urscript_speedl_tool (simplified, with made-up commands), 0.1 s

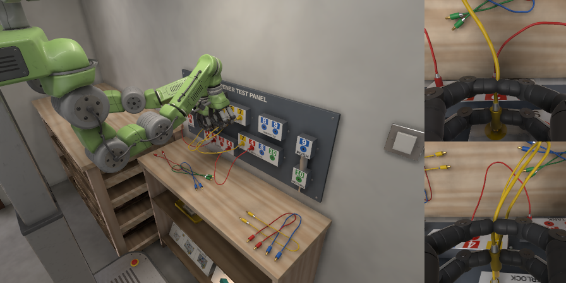R 19 497 953, 17 98 -2, -62 13 78, 0, tips 18 -8 130, 18 5 131, -18 11 129, -18 -12 129. L -56 598 1126, 4 100 3, -62 0 78, 0, tips 18 6 129, 18 -4 129, -18 -10 129, -18 12 129. Base. Camera 805, -3 51 86, 100 6 0

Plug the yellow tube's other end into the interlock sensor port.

right: speedl(in_tool([0.003, 0.000, -0.002, 0.00, 0.00, 0.00]), a=5)
right: rq_move(255)
right: set_thumb([0.000, 0.000, 0.000])
right: set_index([0.000, 0.000, 0.000])
right: set_middle([0.000, 0.000, 0.000])
right: set_ring([0.000, 0.000, 0.000])
left: speedl(in_tool([-0.022, 0.008, -0.010, 0.00, 0.00, 0.00]), a=5)
left: rq_move(255)
left: set_thumb([0.000, 0.000, 0.000])
left: set_index([0.000, 0.000, 0.000])
left: set_middle([0.000, 0.000, 0.000])
left: set_ring([0.000, 0.000, 0.000])
set_base([0.000, 0.000, 0.00])
